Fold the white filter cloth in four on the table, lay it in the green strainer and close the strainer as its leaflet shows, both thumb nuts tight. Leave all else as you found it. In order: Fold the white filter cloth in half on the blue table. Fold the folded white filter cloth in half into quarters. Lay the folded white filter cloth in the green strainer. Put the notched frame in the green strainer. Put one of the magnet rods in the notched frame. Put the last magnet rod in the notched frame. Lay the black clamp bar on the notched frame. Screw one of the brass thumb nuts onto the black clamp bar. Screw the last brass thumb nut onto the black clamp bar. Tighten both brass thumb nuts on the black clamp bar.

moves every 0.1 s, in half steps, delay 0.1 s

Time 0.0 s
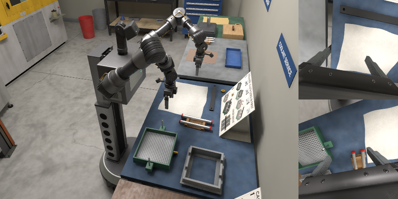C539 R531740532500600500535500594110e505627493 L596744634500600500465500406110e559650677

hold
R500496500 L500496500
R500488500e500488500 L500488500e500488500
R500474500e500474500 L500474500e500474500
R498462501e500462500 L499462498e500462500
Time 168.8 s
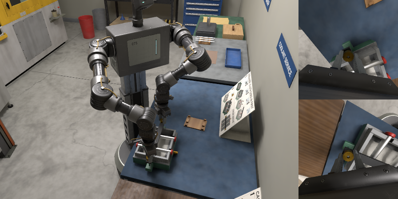C539 R497758437500600500476500597030e444666457 L518758507501600500545500411031e567651513

R501500502502612499500e503496498 L500500500501612502500
R501500502502612499500 L500500500500612500500e500502500
R501500502502612499500e502496499 L500500500502612499500
R500500500502612499500 L500500500502612499500
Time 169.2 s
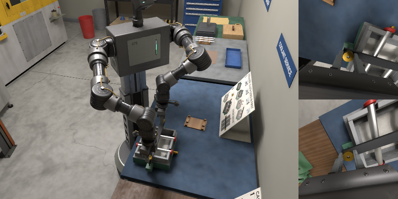C539 R497758437500600499552500586030e444666457 L518758507500600500469500405031e567651513

R502500499502612499500 L500500500502612499500
R502500499502606499510 L500500500502606499510
R500500500502570499500 L500500500502568499500
L500498500500528500500
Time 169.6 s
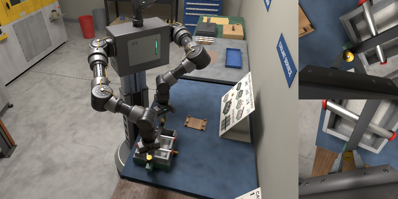C539 R497758437500600500597500525030e444669458 L518758507500600500411500454031e565648513

R500500500
L503500501500500500500
hold
hold
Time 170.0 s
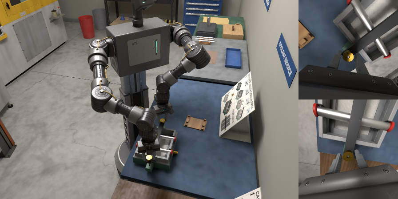C539 R497758437500600500599500513040e444670458 L518758507500600500406500465041e564647513

hold
R500500500500456500500e503486498 L498500501500456500500
R500500500500412500500 L498500501500412500500
R500498500500392500500 L501500502500390500500
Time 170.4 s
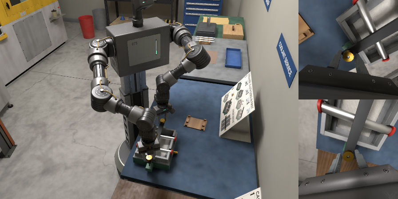C539 R497758437500600500595499532040e444669458 L518758508500600500415500447041e565648513

R501500502500390500500 L503500501500390500500
R501500502499388498500e507474496 L502500499500388500500
R501500502499386498500 L500500500499388498500
R500498500497388499500 L498498501499388498500
